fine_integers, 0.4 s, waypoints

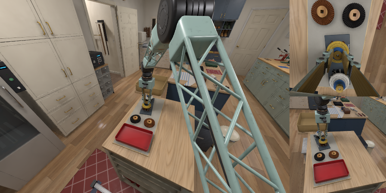R 750 499 129, 0 0 -100, 1 100 0, 31. Camera 61 243 719, 75 30 -59, 37 -93 0
75026,49896,12908,-117,-31411,15,3056

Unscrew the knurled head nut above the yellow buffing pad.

75022,49901,12905,6406,-30772,2,4556
